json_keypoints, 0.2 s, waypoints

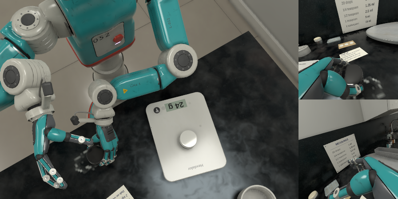R 371 -197 1247, 83 48 -29, 51 -86 3, 63, tips 10 -8 81, 14 69 82, 3 70 83, -8 70 80, -19 69 68. L 313 -177 970, 11 -64 -76, -99 -17 1, 40, tips 11 -6 82, 14 -55 83, 2 -56 83, -9 -52 80, -19 -52 72. Camera 495 -138 1743, -29 18 -94, 52 85 0
{"right": {"points": [271.6, -254.6, 1281.3, 349.7, -161.0, 1245.7, 392.2, -232.7, 1247.8], "thumb": [9.8, -7.6, 81.3], "index": [13.9, 69.4, 82.1], "middle": [2.6, 69.8, 82.7], "ring": [-8.3, 70.1, 80.3], "little": [-18.6, 68.6, 67.6]}, "left": {"points": [300.0, -100.8, 1061.2, 283.3, -182.5, 969.9, 342.1, -172.4, 969.6], "thumb": [10.7, -6.1, 82.4], "index": [13.9, -55.4, 82.6], "middle": [2.3, -55.8, 82.5], "ring": [-8.6, -52.2, 80.4], "little": [-18.5, -51.7, 72.2]}}

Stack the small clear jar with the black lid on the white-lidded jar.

{"right": {"points": [271.6, -254.4, 1281.3, 349.7, -160.8, 1245.6, 392.2, -232.5, 1247.9]}, "left": {"points": [300.5, -100.2, 1063.6, 291.0, -180.6, 972.2, 335.3, -173.0, 971.9], "thumb": [11.3, -21.6, 80.3], "index": [13.8, -45.0, 81.6], "middle": [2.5, -50.9, 81.7], "ring": [-8.1, -48.7, 79.9], "little": [-18.5, -50.7, 72.2]}}
